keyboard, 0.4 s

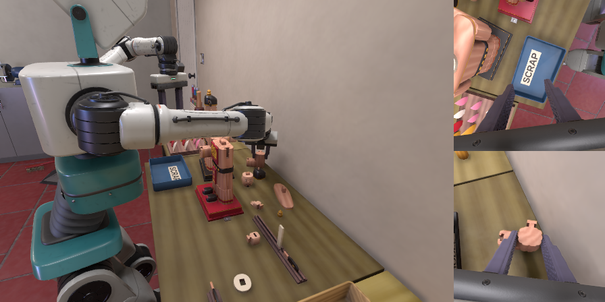R 159 460 984, 10 82 56, 99 0 -16, 45. L -207 262 891, 0 100 0, -67 0 -74, 57. Base. Camera 518, 1 41 91, 100 -1 0

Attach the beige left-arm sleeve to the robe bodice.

R> r5 x10
